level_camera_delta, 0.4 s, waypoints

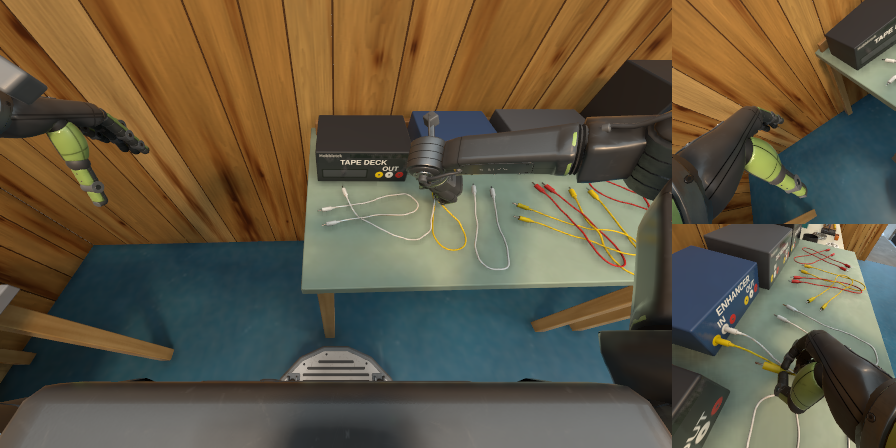R 258 459 451, -8 89 45, 99 12 -5, 0, tips 18 36 106, 19 53 108, 7 44 67, -10 41 60, -21 41 54. L -341 249 286, 0 100 0, 0 0 -100, 96, tips 15 12 123, 21 -106 124, 4 -106 125, -13 -107 122, -28 -104 102. Base. Head 0 54. Camera 1327, 0 81 59, 100 0 0

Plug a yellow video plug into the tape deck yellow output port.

R406501497504496512500t501504498i501496498m500500500r499500499l500500500 L500500500 B500500500 E499500
